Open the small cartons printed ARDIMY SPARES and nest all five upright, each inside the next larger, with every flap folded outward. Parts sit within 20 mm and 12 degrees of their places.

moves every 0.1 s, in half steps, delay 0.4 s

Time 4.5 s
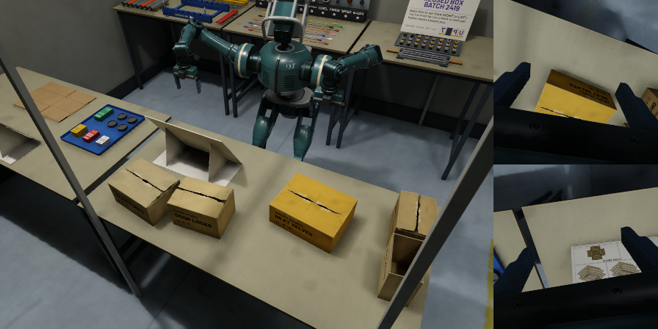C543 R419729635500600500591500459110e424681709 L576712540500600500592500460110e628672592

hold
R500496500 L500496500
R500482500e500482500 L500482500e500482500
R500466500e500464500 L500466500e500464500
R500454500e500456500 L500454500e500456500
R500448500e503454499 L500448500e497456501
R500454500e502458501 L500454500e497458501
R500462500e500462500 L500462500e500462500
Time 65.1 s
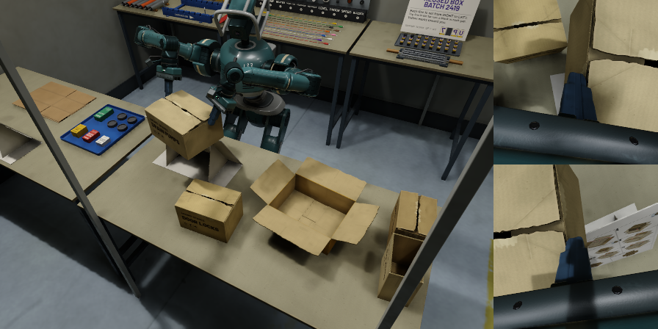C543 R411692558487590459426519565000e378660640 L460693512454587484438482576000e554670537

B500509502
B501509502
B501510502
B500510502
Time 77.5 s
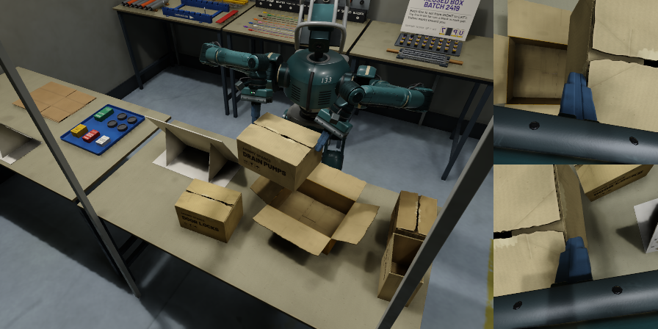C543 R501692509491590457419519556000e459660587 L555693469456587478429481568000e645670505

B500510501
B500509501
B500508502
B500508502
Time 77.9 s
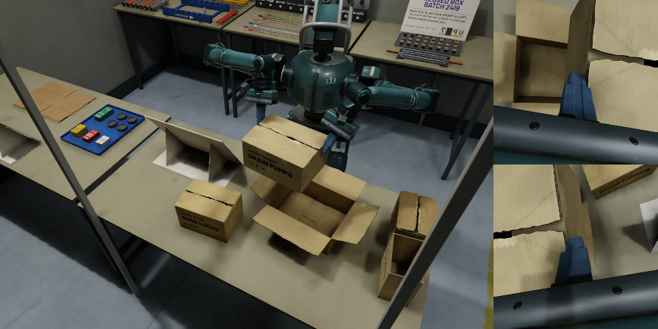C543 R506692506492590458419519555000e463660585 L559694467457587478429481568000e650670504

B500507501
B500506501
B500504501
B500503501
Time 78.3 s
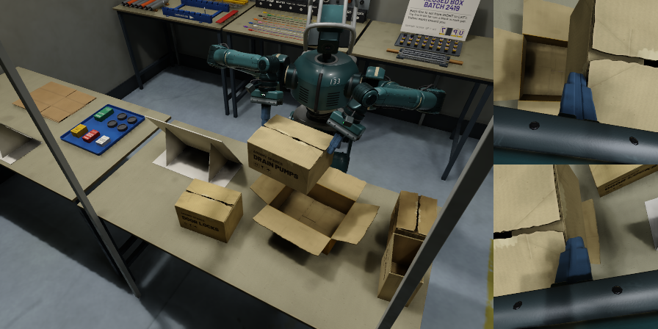C543 R510692505492590458418518555000e467660583 L564693466457587478428481567000e654670503

hold
hold
B500502500
B500505501
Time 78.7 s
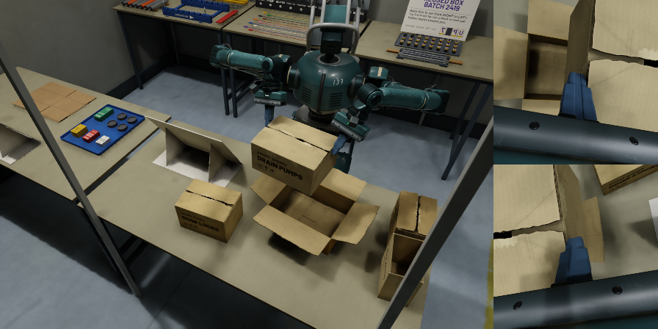C543 R513692503492590458418518555000e470660581 L567693465457587478428481567000e657670502

B500508501
B501510502
B501512502
B500514502
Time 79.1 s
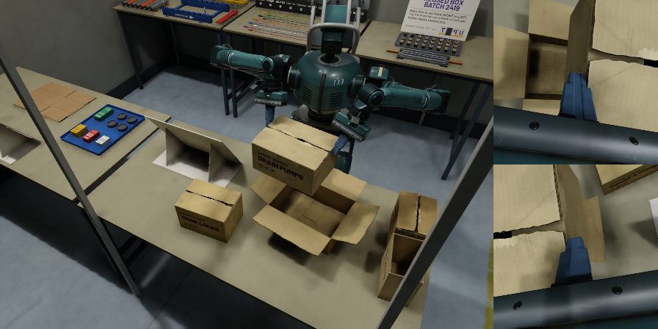C543 R514692503492590458418519555000e470660581 L567693464457587478428482567000e658670502

B500515503
B500515503
B500515503
B500516503
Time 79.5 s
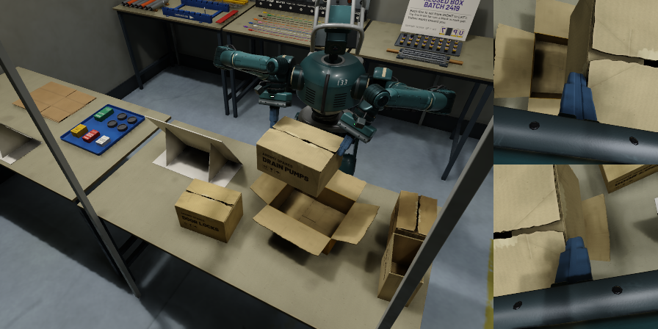C543 R518692501492590458418519554000e474660578 L572693463457587478428482567000e662670501

B500516503
B501515503
B501514503
B500512502
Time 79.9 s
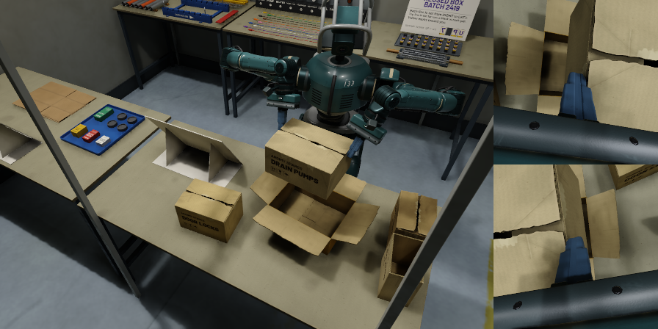C543 R525692498493590458417518553000e481660575 L580693460457587477427481566000e669670499

B500510502
B500509502
B500507501
B500504500
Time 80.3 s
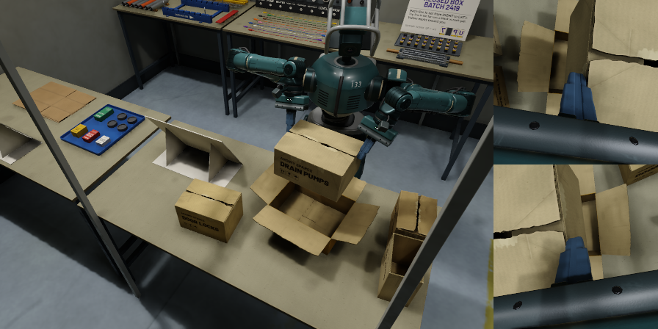C543 R533692495493590458417518553000e487660571 L587693457457587477427481565000e677670497

hold
hold
hold
hold
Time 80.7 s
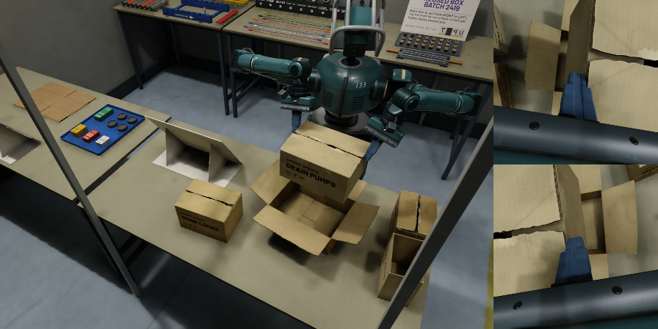C543 R537692493493590458417518552000e491660569 L592693456457587477426481565000e681670496

R514518494 L481518515
R512540495 L476540516501506503500
R508562494495498494500 L470562514
R506576495 L468576515503506505500
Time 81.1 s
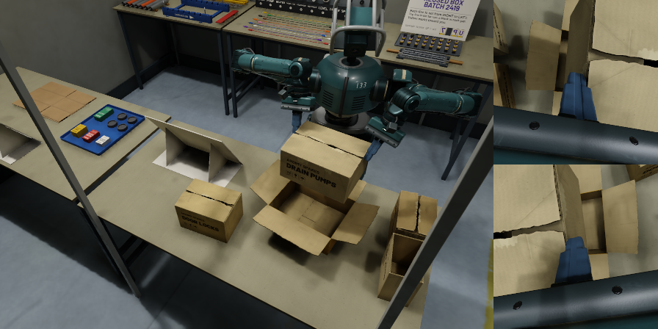C543 R537692493493590458417518552000e491660569 L592693456457587477426481565000e681670496

R505586497 L467586517503508505500
R507590498495498494500 L469590518
R508590496e486534498 L469592518
R508590496495498494500e489532496 L469592518503506505500
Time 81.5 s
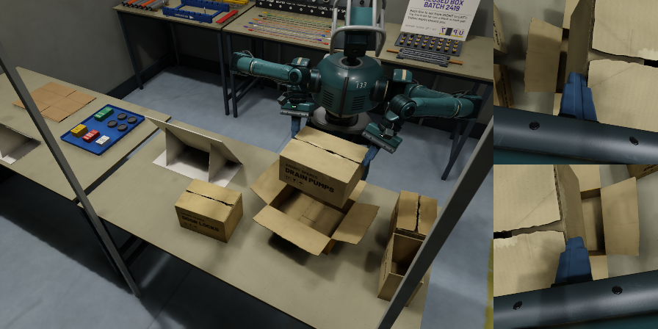C543 R536700493493590458417518553000e489663570 L591701456458588476426482565000e682673495

R508588496 L469590518503508505500
R510584495 L472588516
R513582493 L476584517e490534491
R517580493 L480582517e492530493
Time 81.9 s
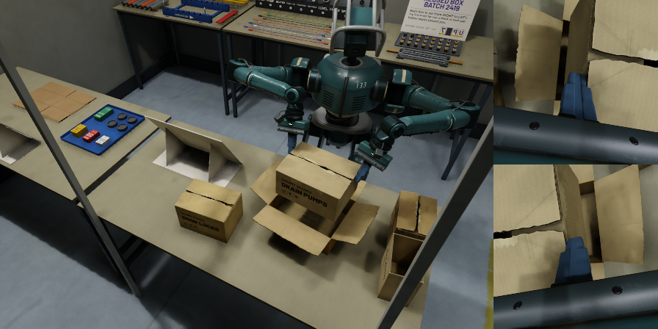C543 R534720494492590458418519554000e485671570 L588721456458588477427483566000e682681492

R519576493 L482580517e492534493
R517574493 L482578517e487534494
R518566491 L480568517
R518558491e503530484 L480558517
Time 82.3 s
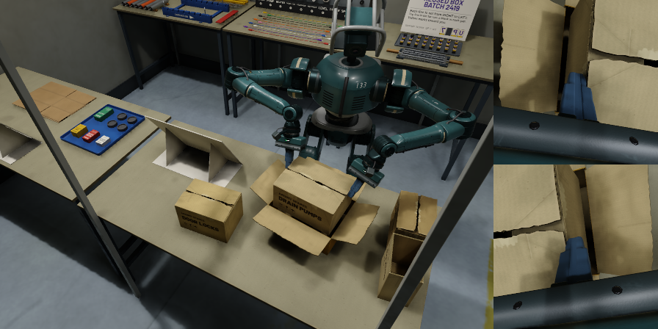C543 R532740495492590458418518555000e483679568 L586741456458588477428483567000e681689490

R518538491e504516487 L480542517
R519524491 L482528517
R519514491 L481516519505504506500
hold
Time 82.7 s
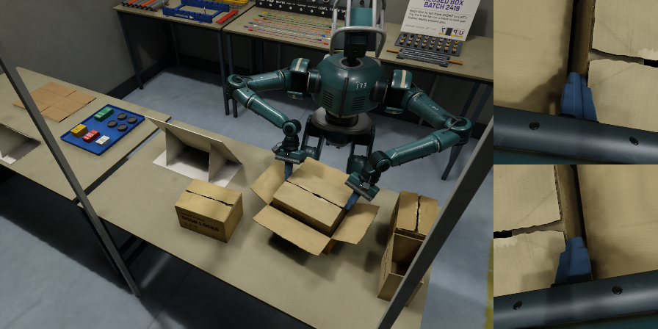C543 R532757495492590458418518555000e483687565 L586758456458588478428483568000e680695489

hold
R504510499501498498500 L492512506502504501500
R491504508502498501500 L503508497499502497500
R484500512503488499500 L509504490500500500500
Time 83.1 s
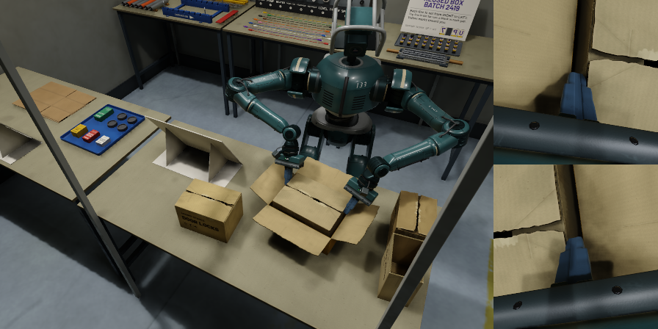C543 R532762495491590457418519555000e483689564 L586763456457587477428482568000e680697489

R479492512501476498500 L512500487503500499500
R485490508502458501500 L511494487504500487500
R491496501505440504500e488490530 L508492488503496471500
R494500498502434507500e493488521 L502492492501494465500
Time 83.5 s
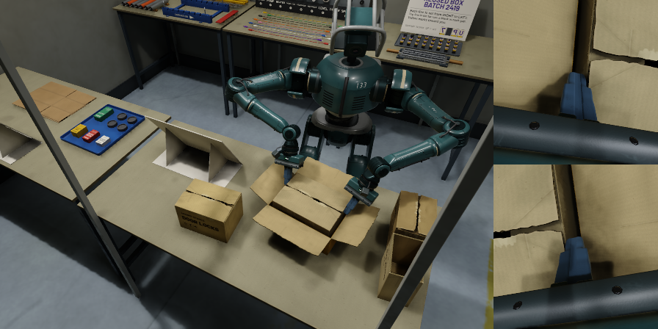C543 R531762496491590457418518555000e483689565 L586763455457587476429483568000e680697489

R495498496499432508500 L502494494499492462500
R495500496498432506500 L502496494500492460500
R497500497494432505500 L500494494500492460500
R497500497490432505500 L500494494500494460500
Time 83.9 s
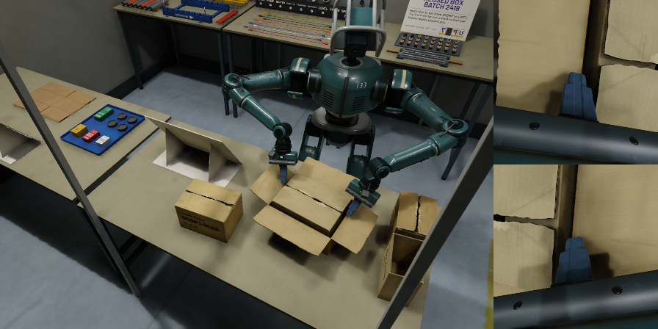C543 R528761497503591458405516528000e479688573 L589763453466592478426489567000e676695488

R497500497486432504500 L500496494498494460500
R497500495484432503500 L498498493498492461500
R497502497482436503500 L497502495499492464500
R502508494485448501500 L496508499499496477500
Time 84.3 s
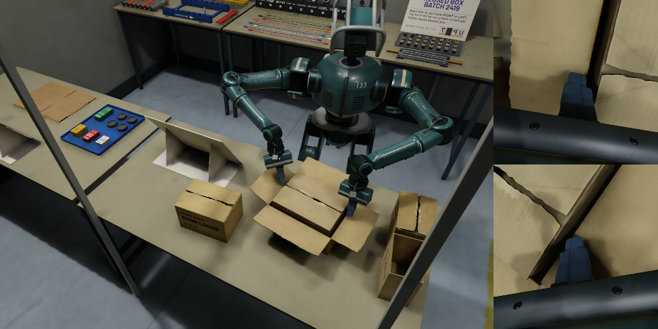C543 R527761496520590462403511477000e477689577 L589761451496597477423511562000e660690487

R504514493487464500500 L495510503499500489500
R506510495494482500500 L499508502499500497500
L499504502
hold
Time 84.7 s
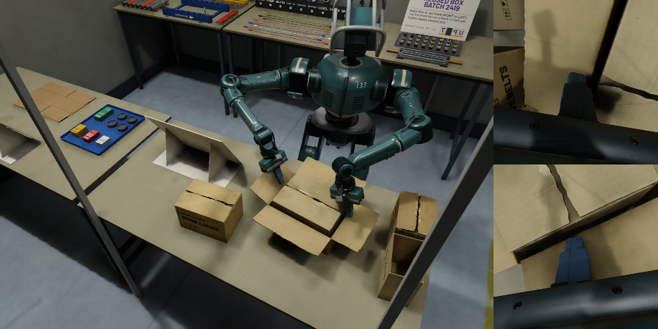C543 R527761495535587466426503432000e476693579 L589761450526594477426534558000e642690488

hold
hold
R506500495 L497498503
R516498490501500498500 L493494510
